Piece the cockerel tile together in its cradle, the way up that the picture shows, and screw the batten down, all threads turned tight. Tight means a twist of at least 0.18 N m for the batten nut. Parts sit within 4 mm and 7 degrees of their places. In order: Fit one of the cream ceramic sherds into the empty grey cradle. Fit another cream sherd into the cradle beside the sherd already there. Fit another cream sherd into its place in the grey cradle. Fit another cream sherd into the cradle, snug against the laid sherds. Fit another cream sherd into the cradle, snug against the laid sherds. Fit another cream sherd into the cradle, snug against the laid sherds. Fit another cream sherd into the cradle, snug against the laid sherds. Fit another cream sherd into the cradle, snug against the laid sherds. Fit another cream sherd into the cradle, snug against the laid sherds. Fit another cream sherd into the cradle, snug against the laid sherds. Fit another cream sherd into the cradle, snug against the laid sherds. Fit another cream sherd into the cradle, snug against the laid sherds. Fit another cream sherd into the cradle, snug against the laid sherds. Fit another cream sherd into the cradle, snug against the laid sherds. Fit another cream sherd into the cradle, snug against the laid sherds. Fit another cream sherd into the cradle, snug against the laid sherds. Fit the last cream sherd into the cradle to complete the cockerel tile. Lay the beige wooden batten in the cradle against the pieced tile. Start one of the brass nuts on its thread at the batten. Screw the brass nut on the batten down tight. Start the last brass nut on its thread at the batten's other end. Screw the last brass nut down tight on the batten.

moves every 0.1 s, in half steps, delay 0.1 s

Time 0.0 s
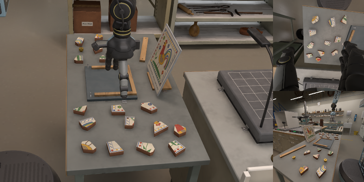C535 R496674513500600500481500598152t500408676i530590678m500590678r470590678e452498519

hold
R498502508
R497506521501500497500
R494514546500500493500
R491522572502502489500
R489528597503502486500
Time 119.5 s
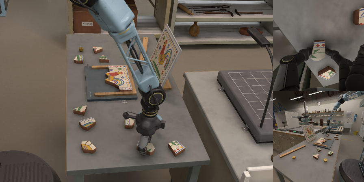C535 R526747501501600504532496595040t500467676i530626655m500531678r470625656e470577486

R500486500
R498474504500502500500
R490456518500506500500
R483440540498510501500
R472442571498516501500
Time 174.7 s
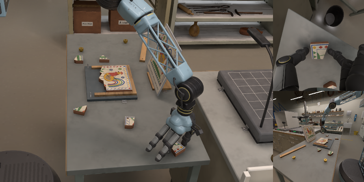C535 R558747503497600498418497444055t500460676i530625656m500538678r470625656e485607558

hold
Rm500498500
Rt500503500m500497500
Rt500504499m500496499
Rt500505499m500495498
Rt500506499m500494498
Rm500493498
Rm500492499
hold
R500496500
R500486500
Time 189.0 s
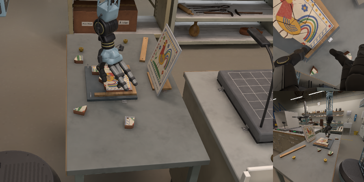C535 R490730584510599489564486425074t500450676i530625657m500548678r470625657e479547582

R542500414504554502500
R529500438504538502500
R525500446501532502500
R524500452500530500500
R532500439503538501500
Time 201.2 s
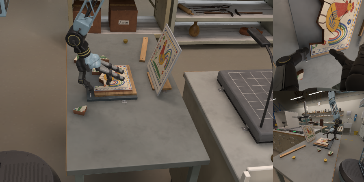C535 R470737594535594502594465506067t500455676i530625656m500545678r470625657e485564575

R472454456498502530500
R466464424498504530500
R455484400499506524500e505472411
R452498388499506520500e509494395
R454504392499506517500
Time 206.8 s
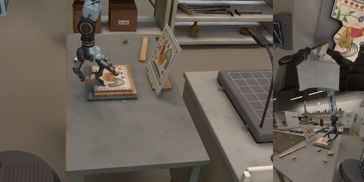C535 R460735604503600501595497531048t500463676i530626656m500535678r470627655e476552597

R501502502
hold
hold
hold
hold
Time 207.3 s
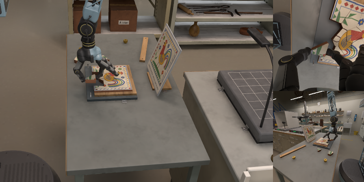C535 R460736605503600501595496531048t500463676i530626656m500535678r470627655e476552596

hold
R500508500500502500500
R501518497
R501528497500502500500
R499532498
R498526501
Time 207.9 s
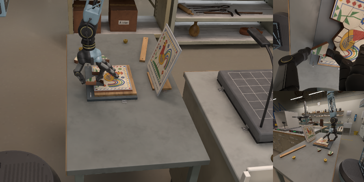C535 R460740604503600501595497530048t500463676i530626656m500535678r470627655e477558596

R500518500
R500508500
hold
hold
R500502500t500499500m500509500
Rm500512500
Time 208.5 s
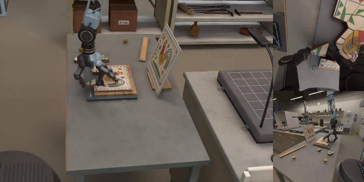C535 R460743605503600501595496530048t500463676i530626656m500535678r470627655e478560596

Rm500513500
Rm500507500
Rm500499500
hold
hold
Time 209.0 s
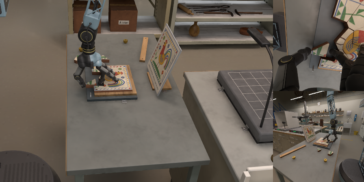C535 R461744605503600501595496530060t500463676i530626656m500546678r470627655e478561596

hold
hold
R499496498502500492500
R496492498505500482500
R492488495508500471500e513520472
R491486497511500462500e504532500
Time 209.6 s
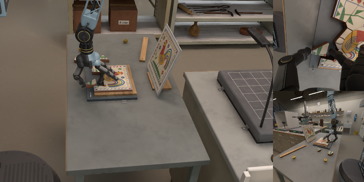C535 R460742604512599504595487529058t500463676i530626656m500545678r470627655e480562592

R492486510512500464500e497534521
R497490528510500472500
R504496533505500482500
R517500530
R516500521
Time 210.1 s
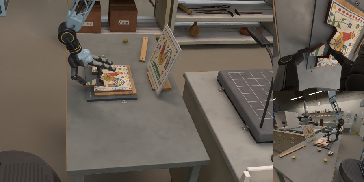C535 R461740609536593511588462527058t500463676i530626656m500545678r470627655e478568598

hold
hold
hold
hold
hold
hold
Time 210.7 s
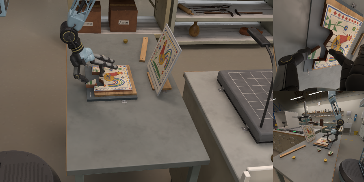C535 R462740611536592511588462527058t500463676i530626656m500545678r470627655e478567599

R511500498
R521500499
R529500498
R533500496t500501500
R533500496
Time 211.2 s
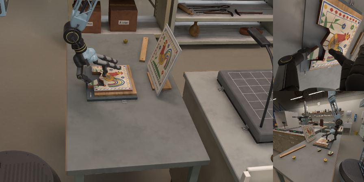C535 R468740611536593511588462528058t500463676i530626656m500545678r470627655e478566597

R530500495
R524500497
R517498496
hold
hold
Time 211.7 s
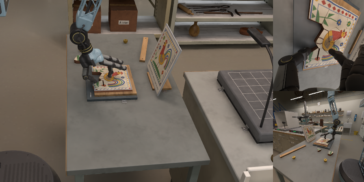C535 R473740610536593511588462527058t500463676i530626656m500545678r470627655e479564595

Rt500501501
hold
hold
hold
Rt500500499
Rt500500498
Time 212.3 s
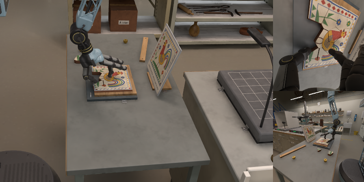C535 R473740610536593511588462527057t500464677i530626656m500545678r470627655e479564595

Rt500499498
Rt500499498
R499498498t500496501i500499501m500498500r500498502
R494490502t500496501m500495500
R490478506499496503500t500497501m500499500
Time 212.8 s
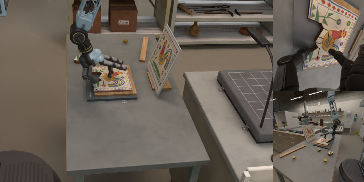C535 R473739610536593511588462527059t500461676i530625656m500543679r470625656e479564595

R482466521497480509500t500502500i500498502m500494499r500498502
R477462534492460517500t500499500i500499500m500497499r500499500
R474470548487438520500r500500499
R470480560487422520500i500501499r500501499
R467490564488416515500
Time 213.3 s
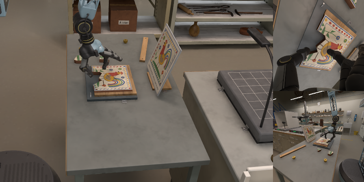C535 R466731621517597515571477566056t500460676i530624657m500539678r470624657e471549604

R466496562491412508500
R466498565495412503500
R466498565494412502500
R467500567494414502500
R466500565494414502500
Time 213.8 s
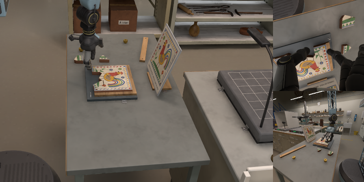C535 R456731638500599515499485599056t500459676i530625656m500539678r470625657e461547620

R466500565494414499500
R466500565496414498500
R462500567496414498500
R464500566495414496500
R466502565495414496500
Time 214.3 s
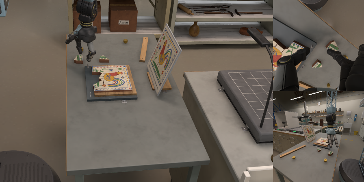C535 R447731656493600506425491565056t500459676i530625656m500539678r470625657e451548633

R464506563497416495500
R468518558498426494500
R472532549498438494500
R478532533500456496500
R489524519501474497500
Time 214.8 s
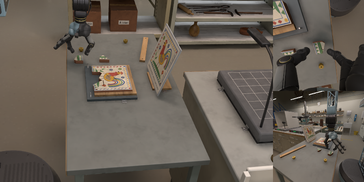C535 R439737670496600500400496507056t500459676i530625656m500539678r470625657e442555644

R495512508502488499500
hold
hold
hold
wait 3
R500508500
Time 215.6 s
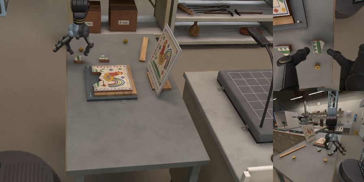C535 R438738671496600500400496501056t500459676i530625656m500539678r470625657e441556645

R501518502500502500500
R501530502
R500534500500502500500
R502530499
R502522499
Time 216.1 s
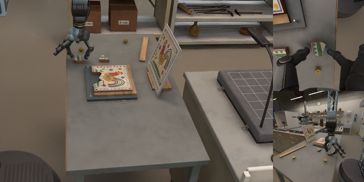C535 R438746672496600500400496503056t500459676i530625656m500539678r470625657e442563646

R500510500
R500502500
hold
hold
hold
Rt500510500i500501499m500490500r500501499
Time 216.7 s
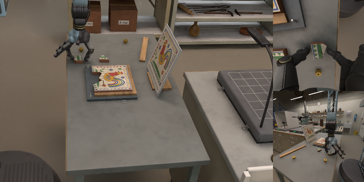C535 R439747672496600500400496503056t500459676i530625656m500539678r470625657e442565646

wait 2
Rr500501499
Rt500504500m500497500
Rt500505500m500495501
Rt500506500m500493501
Rt500506500m500492500
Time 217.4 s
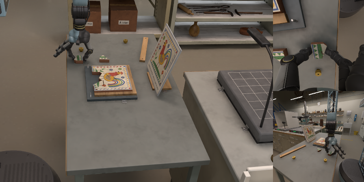C535 R439747672496600500400496503038t500469676i530626656m500530679r470626655e442565646

Rt500507499m500490498
Rt500507498m500490497
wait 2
R500488500
R499474498500504500500
R503450491500518500500
R508434478500536500500
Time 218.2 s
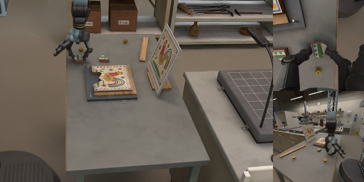C535 R438743671496600500400496506037t500469677i530626656m500530679r470626655e441559646

R512438464500560500500
R513454454500578500500
R515474450498586501500
R515490450498588501500
R517498449500586500500
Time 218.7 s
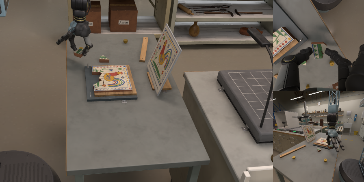C535 R442731660497600502425496566037t500469677i530626656m500530679r470626655e440547643

R517500449500586500500
R515500450498586501500
R517500449498586501500
R517500449500584500500
R516498451500584500500
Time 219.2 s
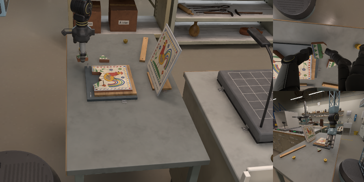C535 R447731647500600503499497600037t500469677i530626656m500530679r470626655e445546639

R515498450500586500500
R515500450500586500500
R515500450500586500500e538502459
R515500450500586500500e540502455
R515500450500584500500e541504452
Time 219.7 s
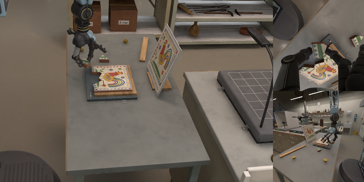C535 R451731633503600503573496568037t500469677i530626656m500530679r470626655e455546628

R515504453498582501500e543508449
R515514457498574501500e542518451
R512522464500562500500e536526460
R510520475500544500500
R505514485500526500500
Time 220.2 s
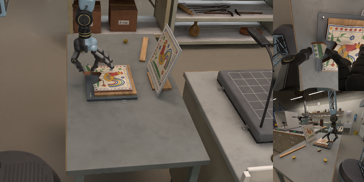C535 R455734621503600500600497506037t500469677i530626656m500530679r470626655e465550617

R500508493500512500500
R499502498
hold
R500498500
hold
hold
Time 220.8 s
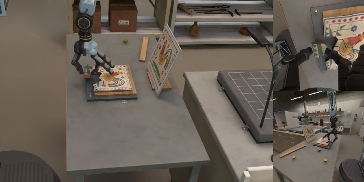C535 R455736620503600500600497497037t500469677i530626656m500530679r470626655e466552616

hold
R499508498500502500500
R497516499
R497526499
R499530498
R499526498502500499500
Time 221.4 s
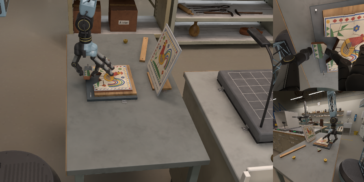C535 R455740620503600499600497496037t500469677i530626656m500530679r470626655e467557616

R500518500
hold
R500502500
hold
hold
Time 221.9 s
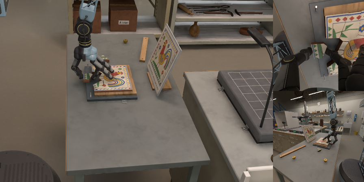C535 R455743620504600500600496496037t500470676i530626656m500530679r470626655e468560615

Rt500499499m500509500
Rm500511500
Rm500511500
Rm500507500
Rm500501500
